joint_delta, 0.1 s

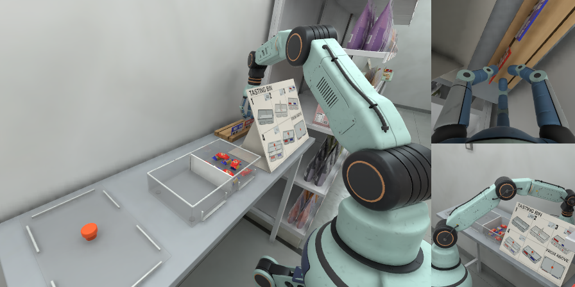R joints 46 41 59 9 72 -42, 431 -446 84, 0 1 -100, 99 -11 0, 20, tips 0 -18 147, 15 9 147, -16 9 147. Torso joints 151. Base. Camera 104 464 413, 42 -78 -47, -85 -52 8

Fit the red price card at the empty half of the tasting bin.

R508515478495508509501t500500500i500500500m500500500 B500500500
